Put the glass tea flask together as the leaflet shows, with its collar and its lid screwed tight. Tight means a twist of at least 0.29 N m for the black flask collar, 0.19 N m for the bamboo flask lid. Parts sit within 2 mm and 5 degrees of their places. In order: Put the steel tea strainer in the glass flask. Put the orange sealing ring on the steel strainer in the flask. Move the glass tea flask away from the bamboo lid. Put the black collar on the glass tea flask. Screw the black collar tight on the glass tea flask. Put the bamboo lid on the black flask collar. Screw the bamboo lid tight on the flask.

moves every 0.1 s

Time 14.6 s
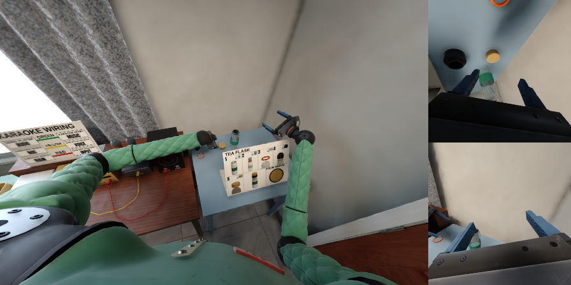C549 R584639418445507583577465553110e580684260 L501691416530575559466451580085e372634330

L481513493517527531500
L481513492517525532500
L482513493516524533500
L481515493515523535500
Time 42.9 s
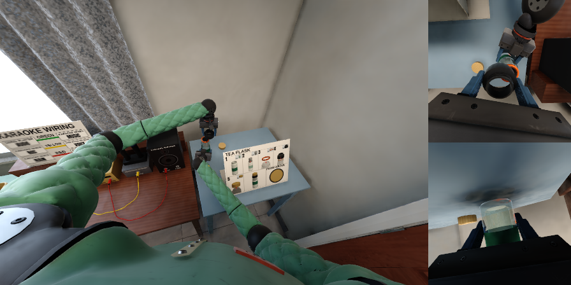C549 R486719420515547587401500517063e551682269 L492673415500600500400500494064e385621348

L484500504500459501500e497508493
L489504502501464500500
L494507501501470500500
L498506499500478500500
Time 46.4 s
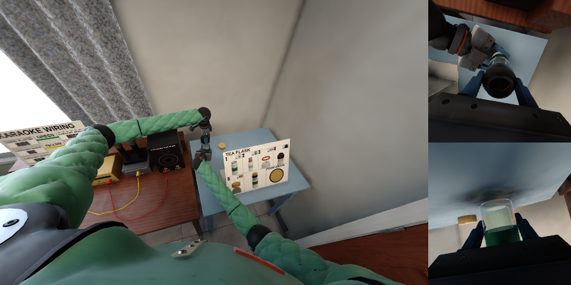C549 R486719420515547587401500517063e551682269 L486688417500600500488500599064e381612350

L500500500500557501500e504486509
L500500499501556501500
L500500499501556501500
L500500499500556501500
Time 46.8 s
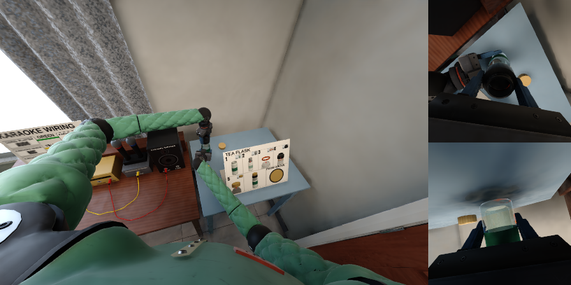C549 R486719420515547587401500517063e551682269 L486689417500600500566500575064e381607353

L500500500500557500500e505489508
L500500499500557500500
L501500499500556501500
L501500499500557501500e506489508
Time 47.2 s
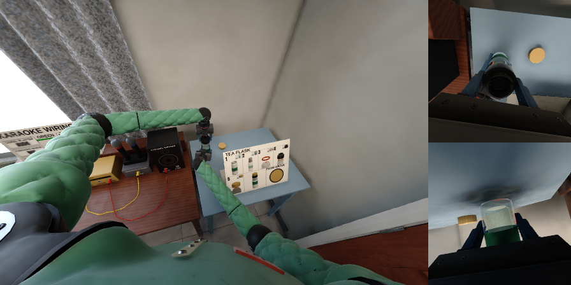C549 R486719420515547587401500517063e551682269 L486689417500600500600500500064e381601355

L501500500500557501500
L500500499500554501500
L500500499500547501500
L500500499501536501500
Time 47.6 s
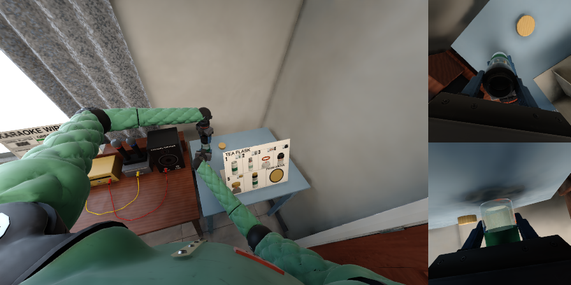C549 R486719420515547587401500517063e551682269 L486689417500600500573500432064e381597357

L500500500501520501500
hold
L501500500501501501500
hold
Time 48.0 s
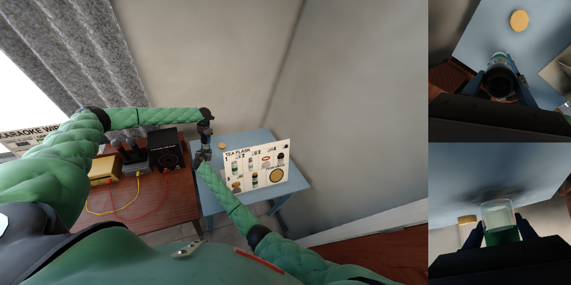C549 R486719420515547587401500517063e551682269 L486689417500600500565500424064e381596358

hold
L500500500501499500514
L500500499501499500512
hold
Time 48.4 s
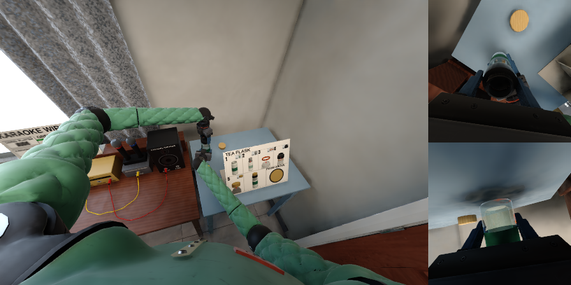C549 R486719420515547587401500517063e551682269 L486689417500600500565500424076e381596357

hold
L501497500500498501500
L501497499500486501500e505501502
L501498499501472500500
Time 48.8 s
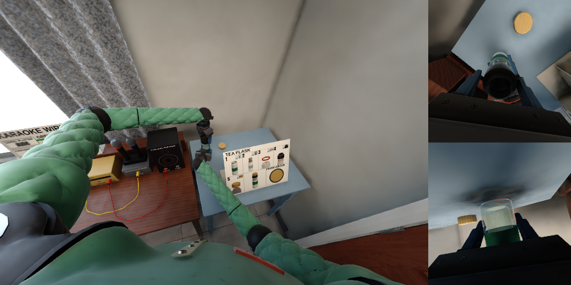C549 R486719420515547587401500517063e551682269 L486689417499600500575501434076e381596357

L501498499501461500500
L500499499500452500500
L501499498500449500500e504513497
L500499498500448500500
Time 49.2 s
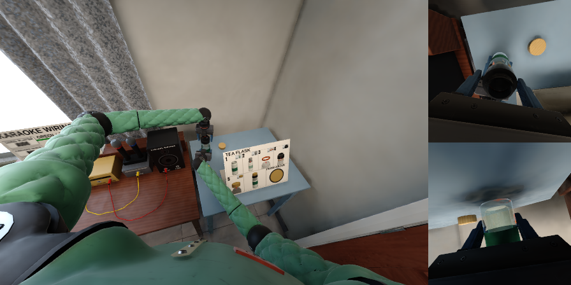C549 R486719420515547587401500517063e552682269 L486689417500600500600500499076e381600355

L501498499501448500500
L500499499501449500500e504512497
L501498499500449500500
L501498499500448500500
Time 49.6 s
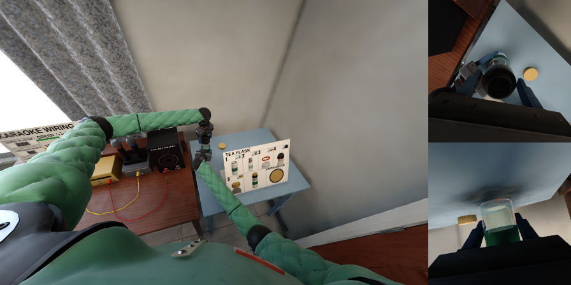C549 R486719420515547587401500517063e551682269 L486689417500600500572500569076e381604353

L501499498501448500500
L501499498501449500500e504512497
L500499498500449500500
L500498499500448500500
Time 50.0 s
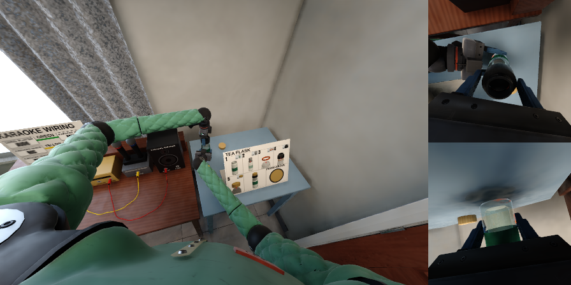C549 R486719420515547587401500517063e551682269 L485689417500600500504500600076e381609351

L501499499500448500500
L501499499500448500500
L501499498501449500500e506513496
L501498498501449500500
